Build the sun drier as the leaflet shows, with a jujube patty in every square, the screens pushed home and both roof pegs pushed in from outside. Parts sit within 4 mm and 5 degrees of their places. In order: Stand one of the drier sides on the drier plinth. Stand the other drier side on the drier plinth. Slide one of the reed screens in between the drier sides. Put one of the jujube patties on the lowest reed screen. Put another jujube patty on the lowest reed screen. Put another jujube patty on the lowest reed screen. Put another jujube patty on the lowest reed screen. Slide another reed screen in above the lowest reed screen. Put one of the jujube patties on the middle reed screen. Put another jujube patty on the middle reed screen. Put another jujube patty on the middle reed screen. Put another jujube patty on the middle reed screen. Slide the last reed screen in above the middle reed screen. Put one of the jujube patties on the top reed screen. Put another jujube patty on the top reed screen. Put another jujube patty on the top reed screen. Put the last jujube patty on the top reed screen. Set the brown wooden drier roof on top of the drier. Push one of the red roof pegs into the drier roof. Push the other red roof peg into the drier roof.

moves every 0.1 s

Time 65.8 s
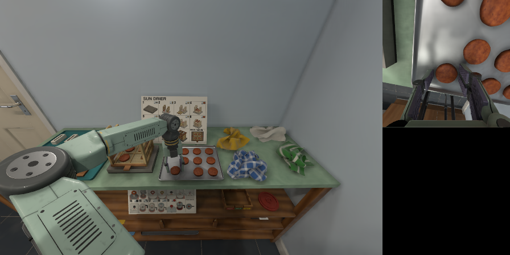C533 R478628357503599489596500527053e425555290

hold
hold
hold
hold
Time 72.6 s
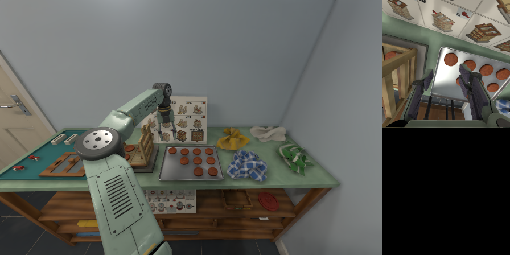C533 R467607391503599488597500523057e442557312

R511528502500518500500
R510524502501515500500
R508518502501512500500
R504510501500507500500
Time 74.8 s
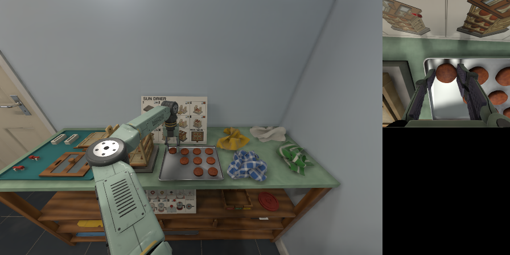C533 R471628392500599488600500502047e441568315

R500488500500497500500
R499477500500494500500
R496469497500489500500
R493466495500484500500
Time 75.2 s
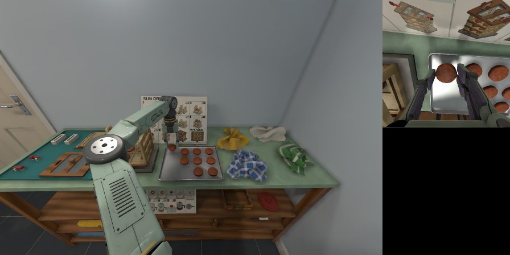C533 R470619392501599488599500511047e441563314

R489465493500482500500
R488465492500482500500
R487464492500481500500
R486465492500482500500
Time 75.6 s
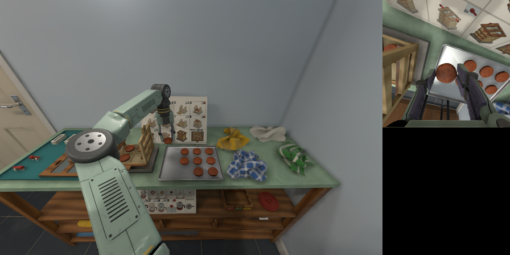C533 R465604389504599489593500538047e439555309

R486465492500482500500
R486467491499482500500
R487466491499481499500
R486466491500482500500
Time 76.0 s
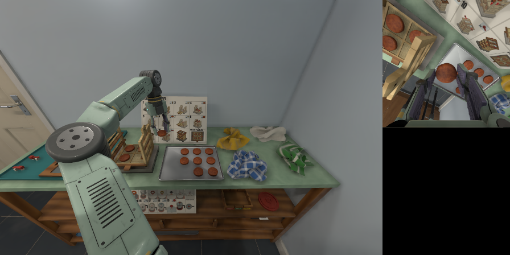C533 R459589385508599491579500562047e438548304

R486466491500482500500
R485466491500482500500
R482469489500482500500
R479473487500482500500
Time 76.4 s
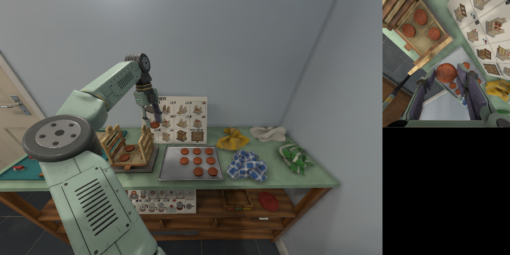C533 R453574381510599494559499581047e438541299

R474478484499481500500
R472484483499482500500
R469493482500482500500
R469501481500481500500
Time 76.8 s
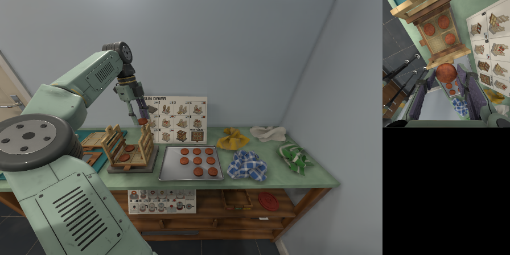C533 R441567373511599496535500594047e434537290

R473513482500481500500
R479524486499482500500
R484532491499482500500
R490537495500483500500
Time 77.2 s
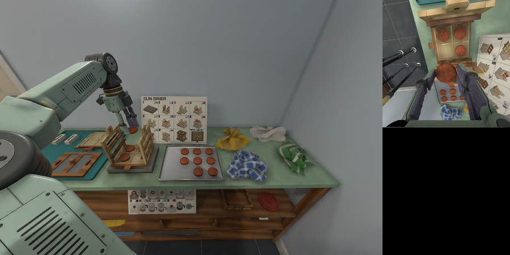C533 R431577367512599499507500600047e427539280

R496544498500490500500
R499551499
R499554500
R500553500
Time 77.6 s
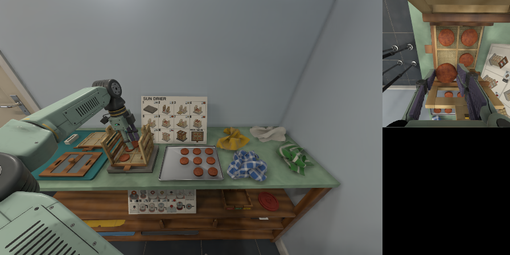C533 R430598367512599500498501600047e421547277

R500545500
R500538500
R500527500
R500518500
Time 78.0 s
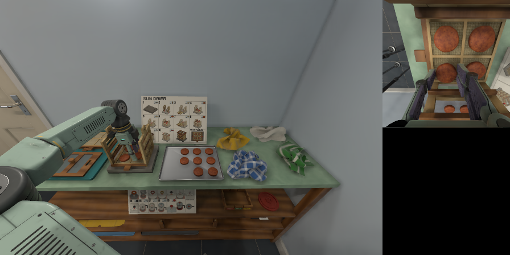C533 R430614367512599500498500600047e418554276

R500508500
hold
hold
R500500500501500500510
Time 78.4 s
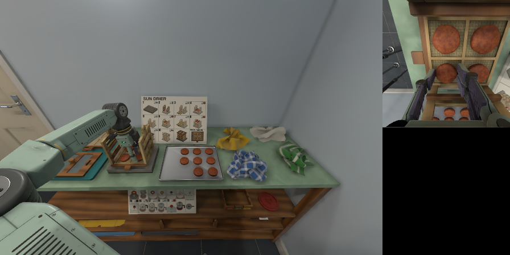C533 R430617367512599500498500600047e418555276

hold
R500500500500500500500
hold
R500498500
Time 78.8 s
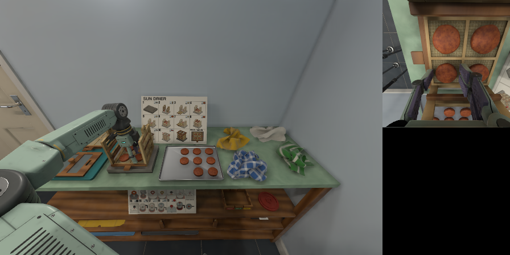C533 R430617367512599501498500600057e418555276

R500488500
R500475500
R500462500
R500452500
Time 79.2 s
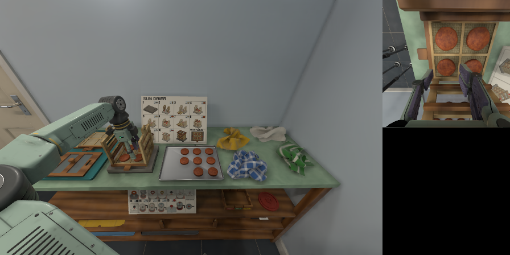C533 R430607367512599501498500600057e419550276

R500449500e509482504
R500449500
R500449500
R500449500
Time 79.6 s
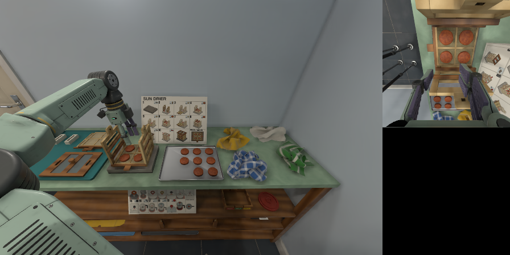C533 R430585367512599501498499600057e424542277

R501455500
R500466500
R500482500
hold
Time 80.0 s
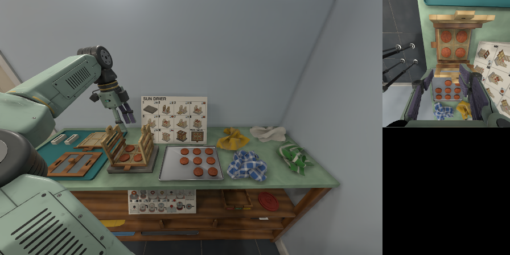C533 R430570366512599501498500600057e428536280

R500500500
hold
hold
Re497508503
Re494514505
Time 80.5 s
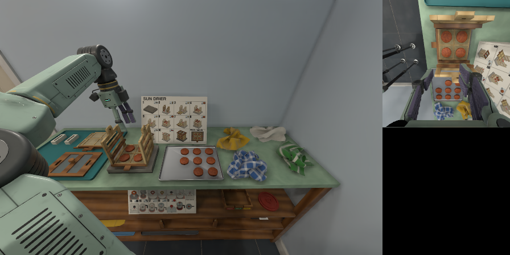C533 R430569366512599501498500600057e428537281

Re494514505
hold
hold
hold
B500501500
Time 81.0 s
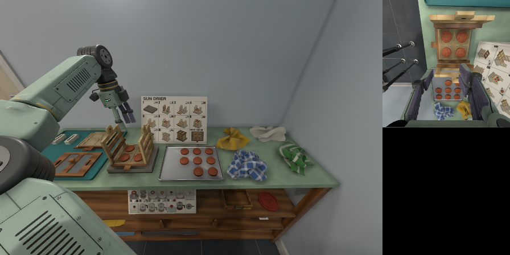C533 R430569366512599500498500600057e426541282

B501504500
B502508500
B504512500
B505517500
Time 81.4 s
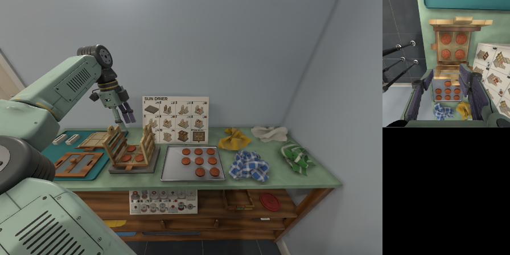C533 R430569366512599500498500600057e426541282

B507522500
B507526500
B508529500
B509532500
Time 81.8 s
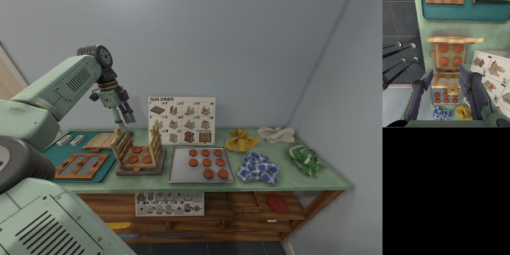C533 R430569366512599500498500600057e426541282

B511535500
B512539500
B512541500
B512543501
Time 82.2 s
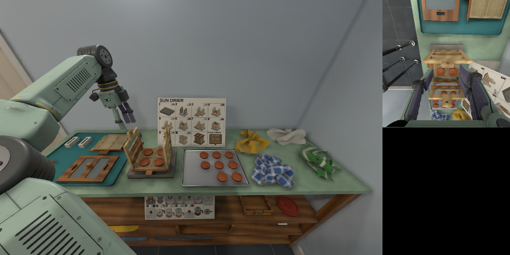C533 R430569366512599500498500600057e426541282

B512543501
B513544500
B513543500
B512543500
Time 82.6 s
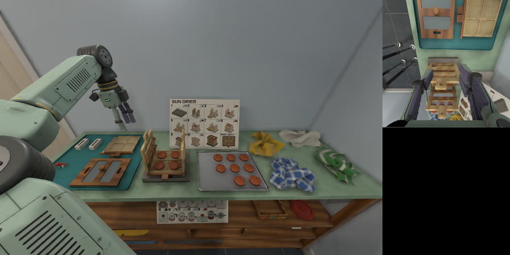C533 R430569366512599500498500600057e426541282

B512542500
B512541500
B512539500
B511537500
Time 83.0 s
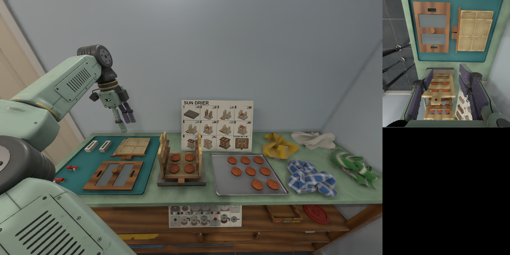C533 R430569366512599500498500600057e424541282

R500500500 B509533500
B508531500
B508527500
B507523500
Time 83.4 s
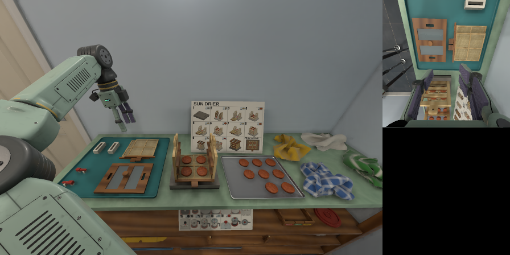C533 R430569367512599500498500600057e427541282

B506518500
B504514500
B503510500
B501505500
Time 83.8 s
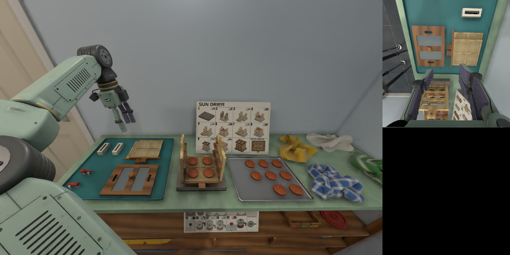C533 R430569366512599500498500600057e427541282

hold
hold
hold
hold
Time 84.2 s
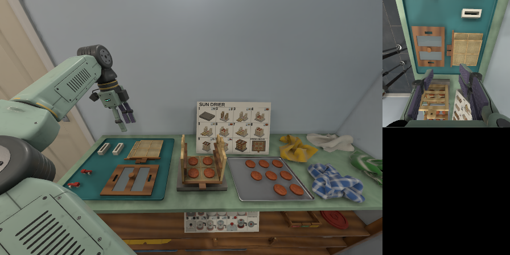C533 R430569367512599500498500600057e426541282

R501511509500502500500
R503521516500505500500
R503524518500511501500
R502520516500516502500
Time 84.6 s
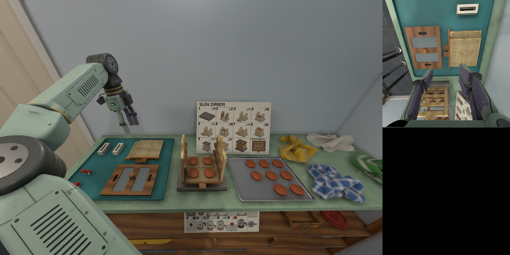C533 R431576372512599499507500600057e427544286

R502517514500519502500
R502517513501519501500
R502517514501519501500
R502518514501520502500
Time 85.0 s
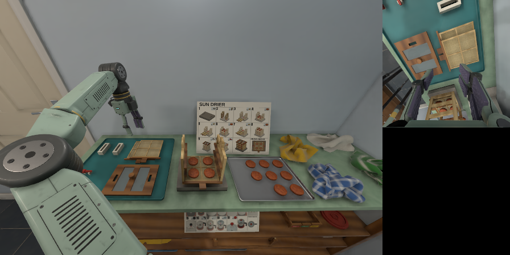C533 R431583377510599497531500595057e429549293

R502518514501520502500
R502518514501519501500
R501517514501519501500
R501517514501519502500
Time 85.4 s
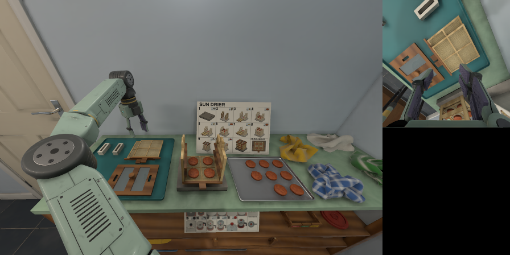C533 R432591383507600495557500582057e431553299

R502517514501519502500
R502518514502519501500
R502517514502519501500
R501517513502519501500
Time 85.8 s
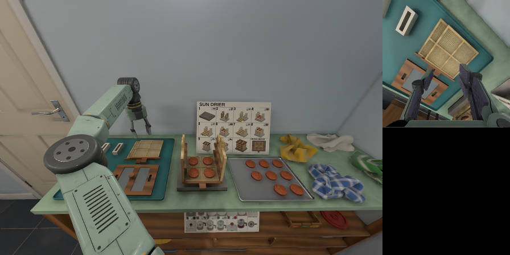C533 R433599390503600496581500559057e434557304

R503518514501520501500
R502518514501519501500
R502517514502519501500
R501517514502519501500
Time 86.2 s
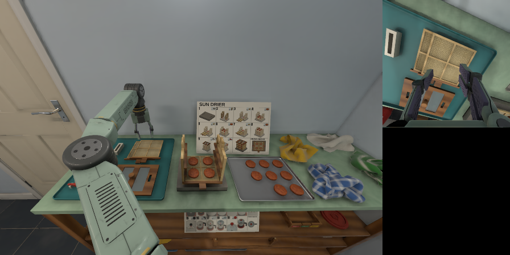C533 R434607396501600497594500533057e437561309

R502517515502519500500
R502518514502519500500
R502515512502516500500
R501511509501513500500
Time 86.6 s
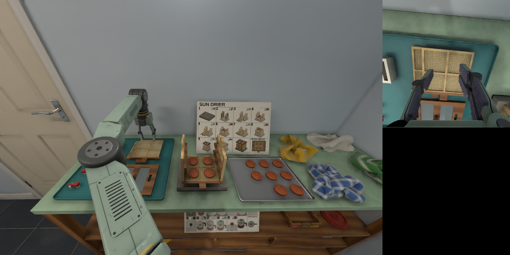C533 R435613401500600499600500509057e440565313

R501506505501507501500
R500502502501502501500
hold
hold
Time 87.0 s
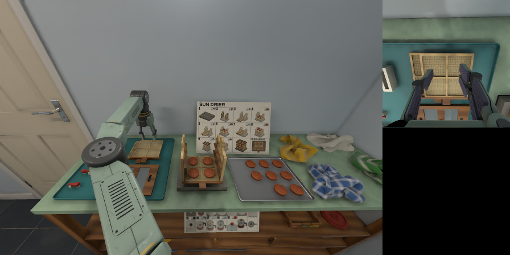C533 R435616403500600500600500500057e440566314

hold
hold
R501500500
hold
R501500500
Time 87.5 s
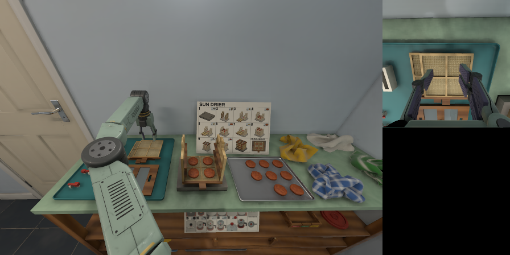C533 R435615403500600500600500500057e440566314

hold
hold
R500506500500500500460
R500513501500500500460
R500516501500500500460
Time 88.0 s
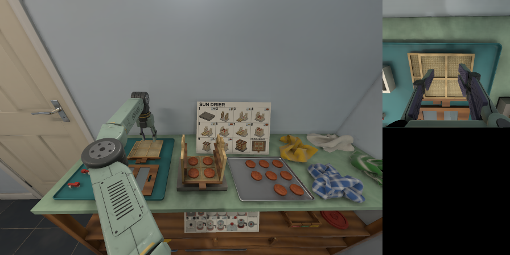C533 R435618403500600500600500500050e440568314

R500515500
R500515500
R500513500
R500510500
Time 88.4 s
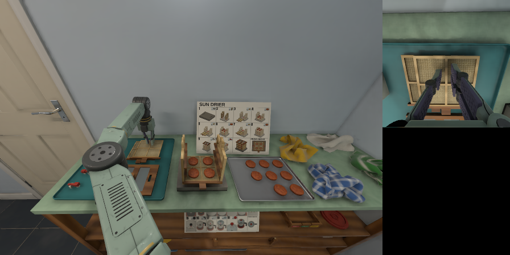C533 R435624403500600500600500500016e439571313

R500508500
R500505500
hold
hold
R500502500500500500484
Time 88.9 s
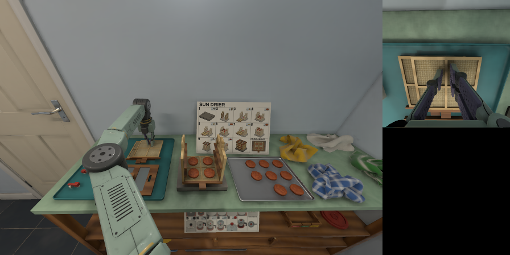C533 R435626403500600500600500500016e439571313

hold
hold
hold
hold
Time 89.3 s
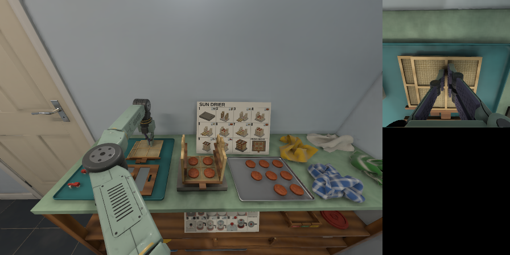C533 R435626403500600500600500500006e439572313

hold
hold
hold
R500494499
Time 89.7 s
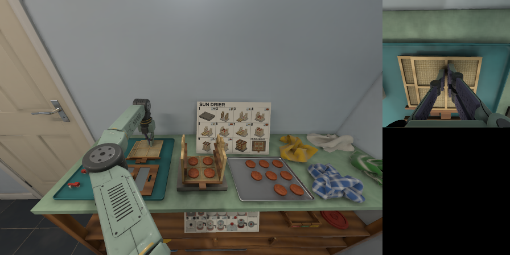C533 R435626403500600500600500500005e439572313

R500481499
R502475489
R506480472
R508489457
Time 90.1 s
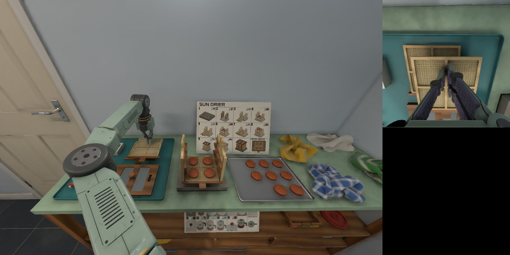C533 R437618396499600501600501500005e434567308

R510492449499500499500
R512494446
R512495445
R511495446
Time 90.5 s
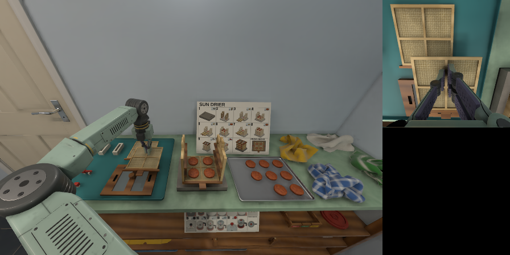C533 R442616372499600501600501500005e420564287

R512495446e481499457
R512495447
R512495445
R511495446
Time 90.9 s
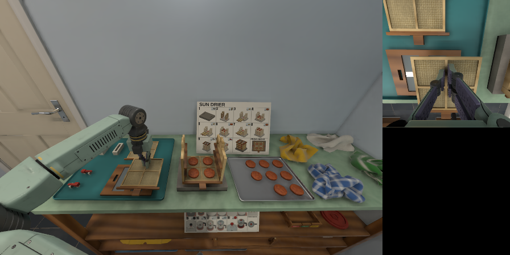C533 R446614352499600501600501500005e413563268

R512495445
R512495446498499499500
R512495445
R513494448
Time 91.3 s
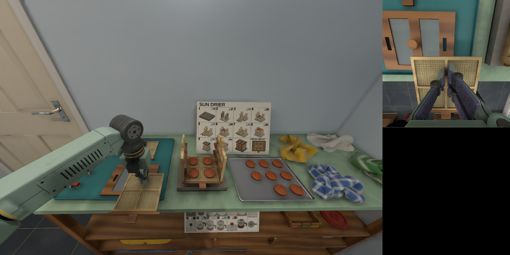C533 R452612326500600501600500501005e411561249

R517494448
R527494457
R540495475
R549495492499500500500
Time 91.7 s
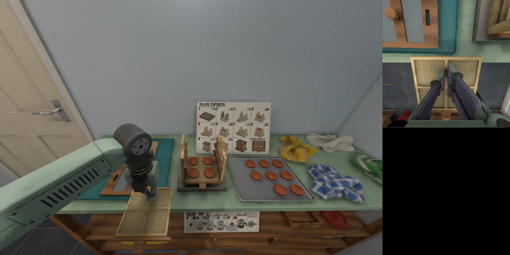C533 R466609311499600500600501501005e412559238

R554495503
R556494508
R555495510e512482556
R556495511e513495564
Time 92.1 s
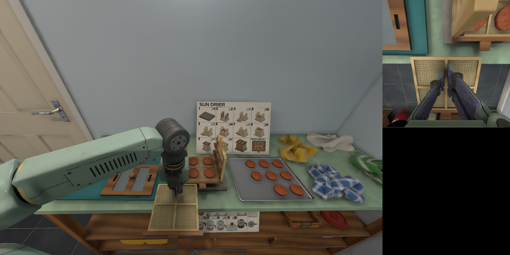C533 R489607315498600500600502501005e415549259

R556495511e518496565
R552495510500499499500e520501562
R543496508e521501551
R529497505e516499531
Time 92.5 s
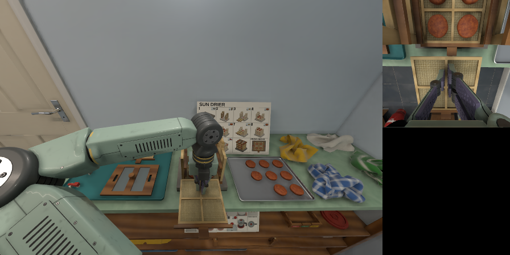C533 R509605318499600500600501502005e424548284

R514498502
hold
hold
hold
